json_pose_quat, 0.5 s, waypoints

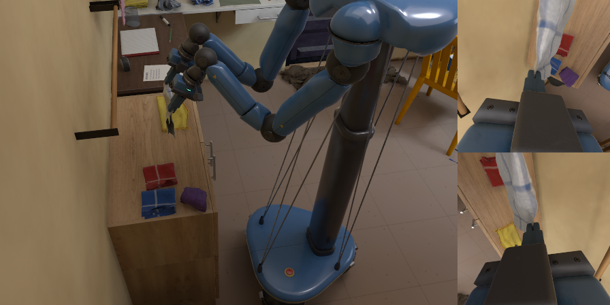R 553 -233 1177, 56 0 -83, 83 0 56, 2. L 552 -67 1178, 56 0 -83, -83 0 -56, 2. Base. Camera 568 1118 2124, -13 -70 -71, -98 17 1
{"right": {"position": [0.553, -0.233, 1.177], "rotation": [0.207, 0.675, 0.678, 0.206], "gripper": 0.002}, "left": {"position": [0.552, -0.067, 1.178], "rotation": [0.207, -0.677, 0.675, -0.207], "gripper": 0.002}, "base": [0.000, 0.000, 0.000]}

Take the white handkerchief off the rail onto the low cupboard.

{"right": {"position": [0.554, -0.233, 1.053], "gripper": 0.000}, "left": {"position": [0.553, -0.067, 1.054], "gripper": 0.000}}
